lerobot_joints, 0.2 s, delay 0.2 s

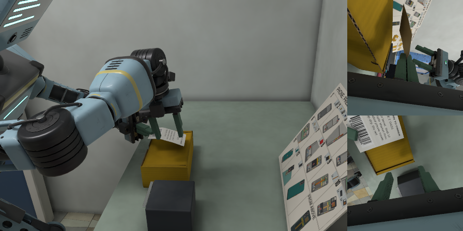R joints 129 22 -81 82 87 -94 -15, 606 -89 180, 18 7 -98, 95 -27 16, 54. L joints 74 41 -60 120 -1 -20 146, 552 30 125, 66 -75 0, 0 0 100, 0. Torso joints 323. Base. Camera 595 -864 577, 3 91 -41, 100 -6 -6
{"right_j1.pos": 128.8, "right_j2.pos": 22.1, "right_j3.pos": -80.5, "right_j4.pos": 81.8, "right_j5.pos": 86.8, "right_j6.pos": -93.7, "right_j7.pos": -15.2, "right_grip.pos": 49, "left_j1.pos": 73.6, "left_j2.pos": 41.5, "left_j3.pos": -60.2, "left_j4.pos": 119.5, "left_j5.pos": -1.5, "left_j6.pos": -19.6, "left_j7.pos": 146.2, "left_grip.pos": 0, "t1.pos": 323.4, "forward.pos": 0.0, "left.pos": 0.0, "turn_left.pos": 0.0}

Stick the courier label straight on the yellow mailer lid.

{"right_j1.pos": 127.7, "right_j2.pos": 15.9, "right_j3.pos": -81.2, "right_j4.pos": 74.2, "right_j5.pos": 84.6, "right_j6.pos": -91.6, "right_j7.pos": -20.6, "right_grip.pos": 49, "left_j1.pos": 73.7, "left_j2.pos": 41.5, "left_j3.pos": -60.2, "left_j4.pos": 119.5, "left_j5.pos": -1.4, "left_j6.pos": -19.5, "left_j7.pos": 146.2, "left_grip.pos": 0, "t1.pos": 323.4, "forward.pos": 0.0, "left.pos": 0.0, "turn_left.pos": 0.0}
